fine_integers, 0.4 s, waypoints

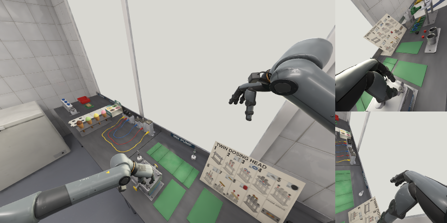R 530 -276 598, 0 0 -100, 100 0 0, 96, tips 17 -13 122, 29 106 123, 6 107 125, -18 107 121. L 439 126 168, 0 1 -100, -34 94 1, 6, tips 17 -31 123, 25 -62 124, 6 -44 75, -13 -40 67. Base. Camera 139 3 835, 83 3 -55, 4 -100 0
53036,-27550,59807,-22209,-22213,-3,9600,1684,-1270,12193,2906,10596,12349,560,10700,12461,-1797,10679,12108,43923,12583,16837,-5347,30932,194,556,1669,-3088,12348,2488,-6211,12450,560,-4377,7456,-1312,-4034,6662,0,0,0

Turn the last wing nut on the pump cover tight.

53035,-27546,59819,-22212,-22214,-2,9600,1682,-1267,12195,2905,10594,12350,560,10697,12462,-1797,10676,12109,43519,12664,16025,-4777,31108,191,596,1674,-3041,12357,2440,-6251,12457,560,-4382,7457,-1313,-4035,6675,-10,1,-12
